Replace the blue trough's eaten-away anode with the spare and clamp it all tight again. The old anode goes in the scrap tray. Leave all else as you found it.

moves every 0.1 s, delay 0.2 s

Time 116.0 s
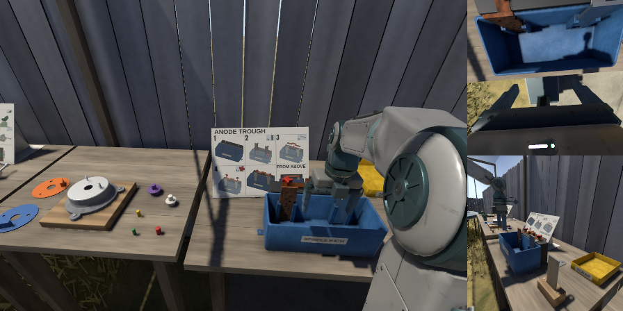C533 R565616360500600501600500493110e544529279

hold
B501500497
B504500488
B508500474
B512500459
R501500500 B516499447
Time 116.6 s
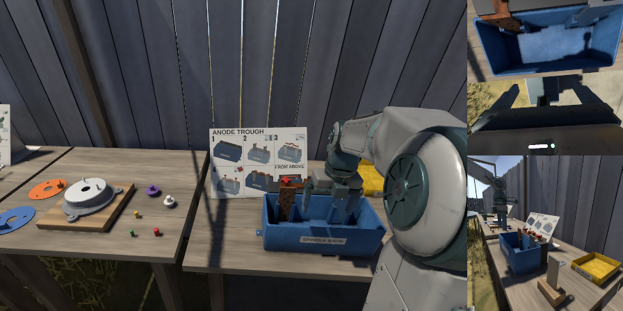C533 R565616360500600501600500493110e544529279

R502500500 B519499437
B522499430
B523498425
B525498419
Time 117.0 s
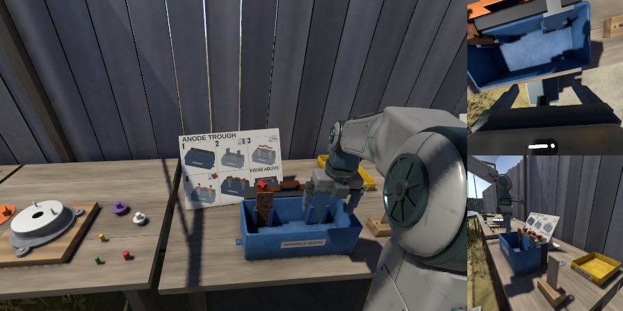C533 R566616360500600501600500493110e544529279

B525498417
B525498419
B524498421
B523498426
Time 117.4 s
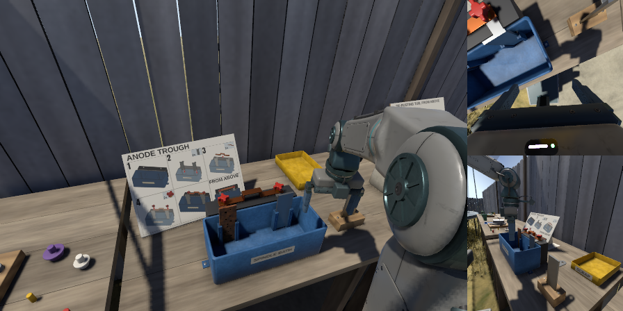C533 R566616359500600501600500493110e544529279

B521498434
B518499444
B515499455
B511499466
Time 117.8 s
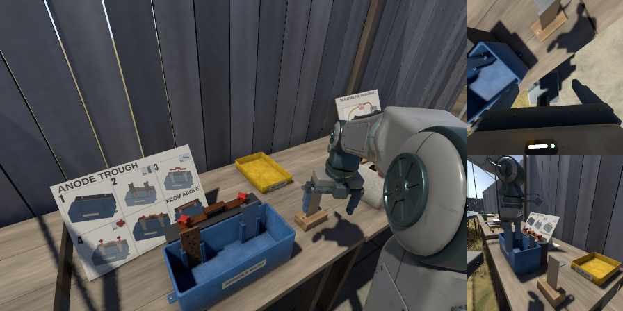C533 R566616359500600501600500493110e544529279

R499500500 B507499478
hold
R498500499
hold
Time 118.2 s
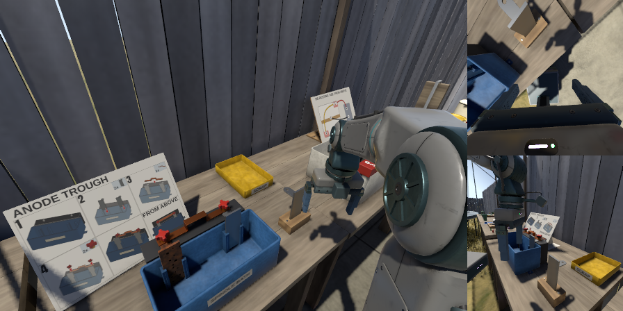C533 R566616360500600501600500493110e544529279

hold
hold
R487499503500505500460
R472499507500510500460
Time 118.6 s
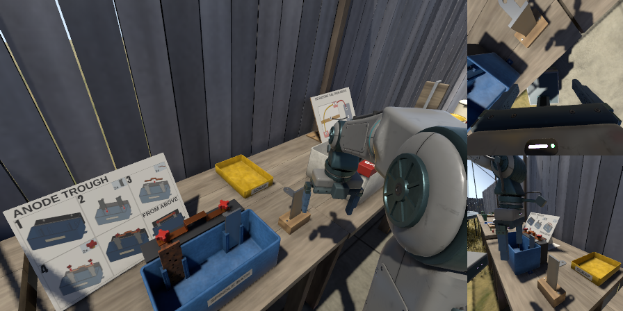C533 R565616359500600501600500493110e544529279

R455498511500515500460
R446498513500518500482
R441498514500520500500
R440498514500521500500
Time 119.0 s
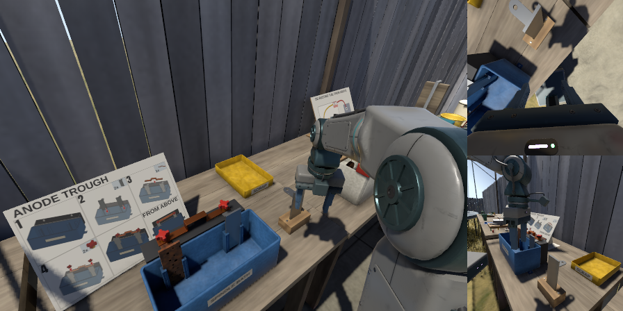C533 R549615363500600501597500474056e541529280

R441498515500521500500
R441498515500521500500
R441499515500521500500
R441501514500521501500
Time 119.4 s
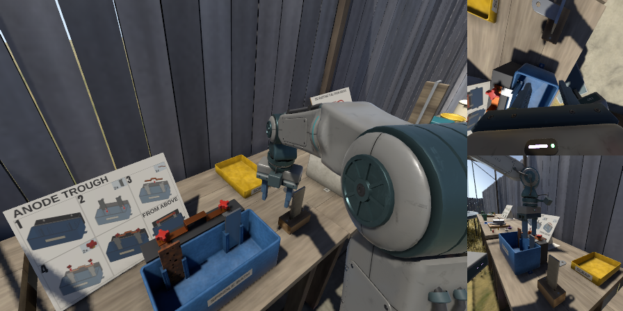C533 R525614369501600500585500447056e537530286

R442507514500520501500
R445512513500519500500
R454514511500516500500
R467512508500512500500
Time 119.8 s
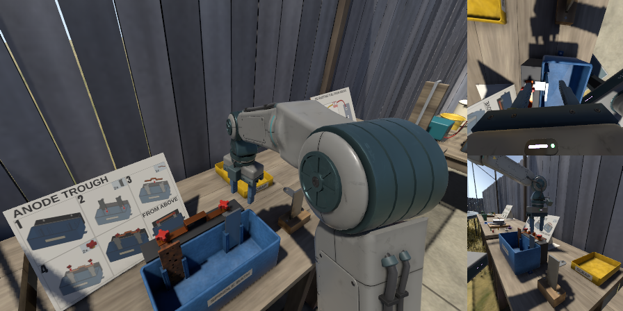C533 R501617375500600500567500425056e529534295

R484507504
hold
R500500500
hold
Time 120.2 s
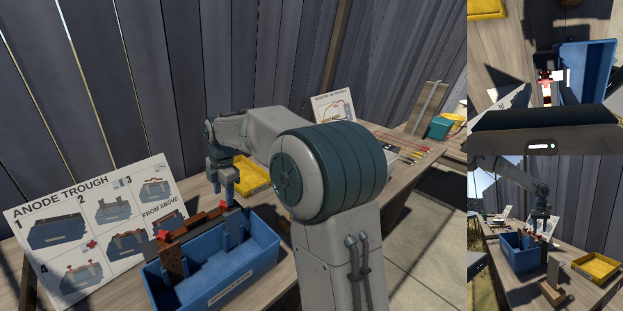C533 R493620377501600500558499419056e525537300

R500501500
R501508500
R501515499500501500500
R500518500
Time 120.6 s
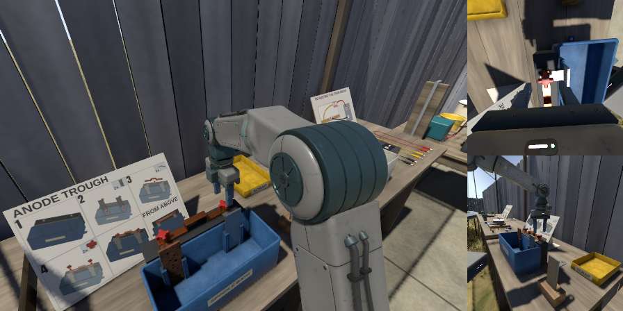C533 R492621377500600500558500419056e525537300

R500515500
R500511500
R501506499
R500502500
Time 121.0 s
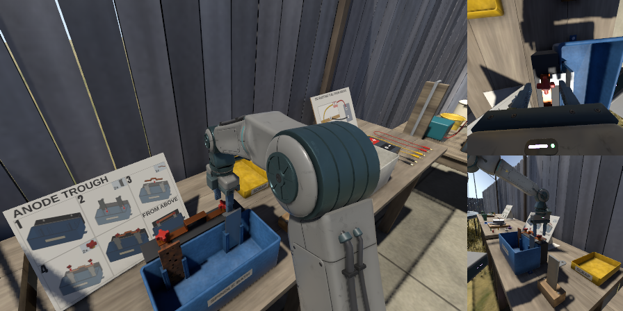C533 R493627377500600500558499418056e524538302

R500500500
R500500500500500500460
R500500500500500500460
R500500500500500500460
R500500500500500501490
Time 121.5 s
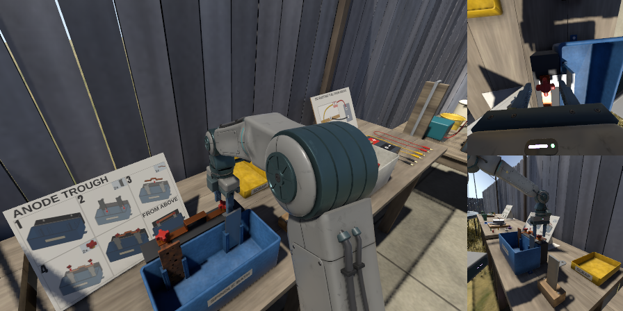C533 R493628377500600500558499418041e524538302

R500500500500497501490
R500500500500480500490
R500500500500460500500
R500500500500450501500
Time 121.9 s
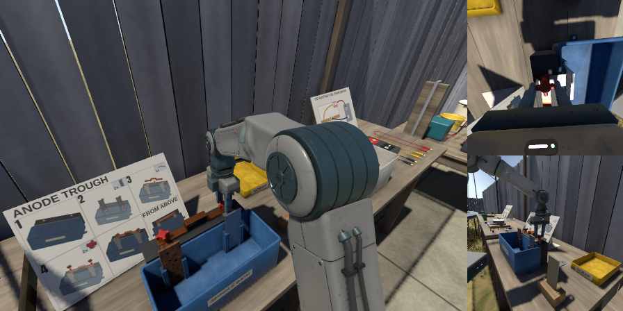C533 R493628377500600499561500420037e525538302

R500500501500448501500
R500500501500448501500
R500500501500448501500
R499500500499448501500
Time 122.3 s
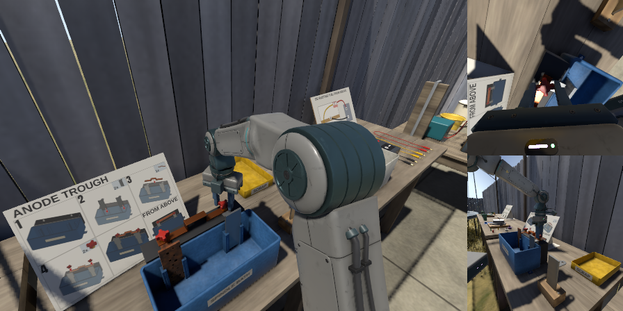C533 R493628377501600500597499478037e527538303

R499500500499447502500
R499500500499447502500
R499500500499448501500
R499499500499448501500
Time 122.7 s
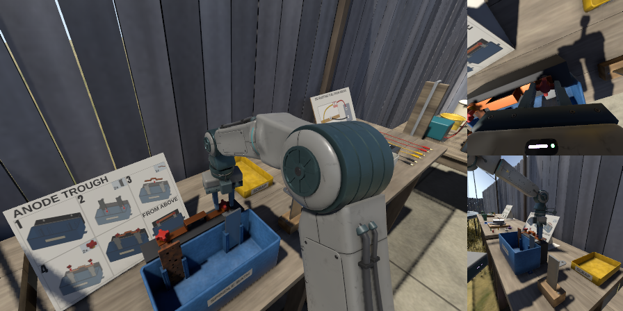C533 R493628377501600500587499549037e531538304

R499499500499448502500
R499499500499448501500
R499499500498448501500
R499499500498448501500
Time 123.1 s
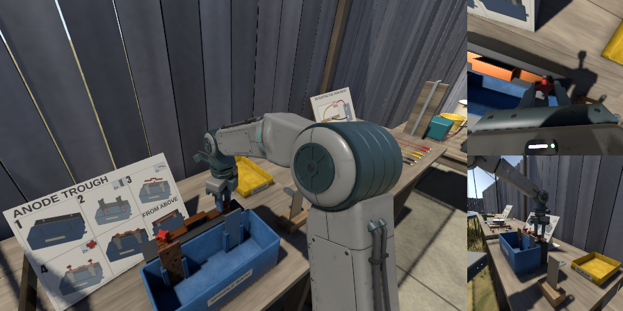C533 R493628377501600501532499595037e534539306

R499499500498450501500
R499499500498462501500
R499499500499476500513
R499499500499489500500
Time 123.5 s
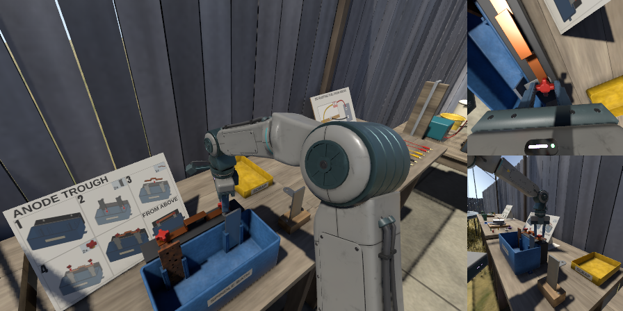C533 R493628377500600501462499593037e538540308

hold
hold
R501500499499504500500
R500500499500522500500
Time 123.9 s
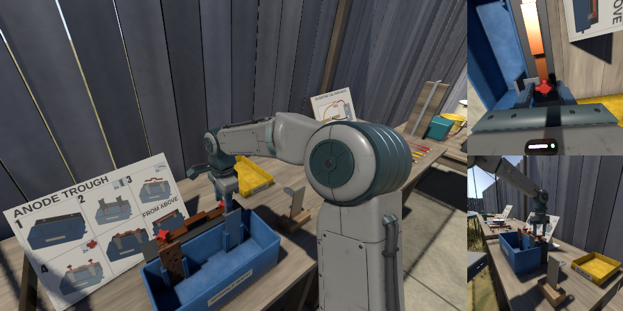C533 R492628377500600500449500586050e538540308

R500500500500541500500
R500500500500551500500
R500500500500553500500
R500500500500554499500
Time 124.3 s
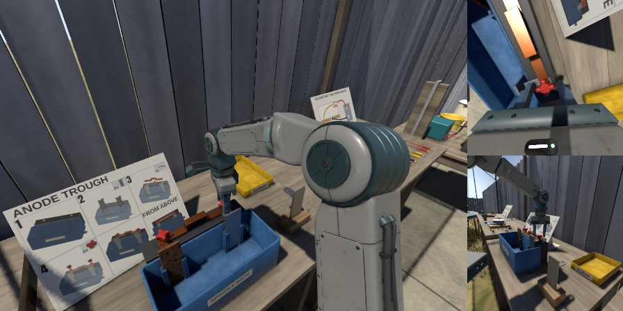C533 R493628377500600500484500599050e536539307

R500500500500554499500
R500500500500554499500
R501500500500554500500
R500500500500553500500
